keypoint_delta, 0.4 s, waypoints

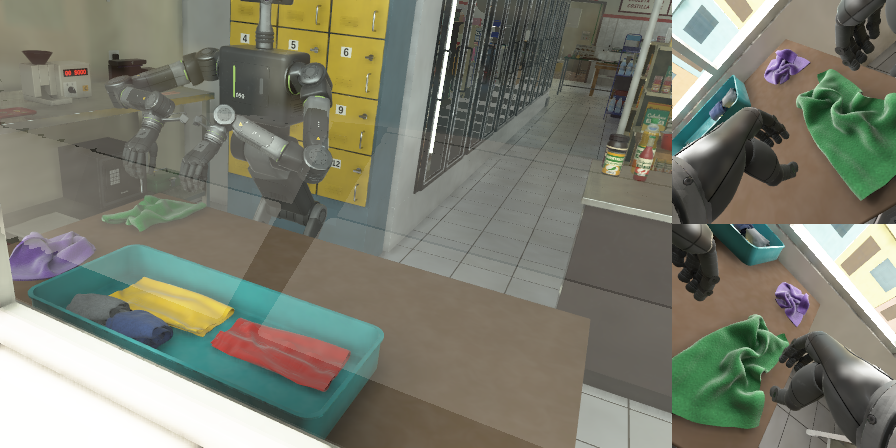R -550 544 1622, -1 100 -2, -31 -2 -95, 39, tips 15 20 124, 21 74 125, 4 74 125, -13 74 122, -28 76 109. L -380 545 1550, -1 100 -1, 57 2 82, 39, tips 15 -20 124, 21 -74 126, 4 -74 125, -13 -74 122, -27 -77 109. Base. Camera 1463, 3 38 92, 100 -9 0

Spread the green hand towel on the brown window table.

R506505546500501503499500494t500500500i500500500m500500500r500500500l500500500 L507505550504500502498499495t500500500i500500500m500500500r500500499l500500500 B500500500
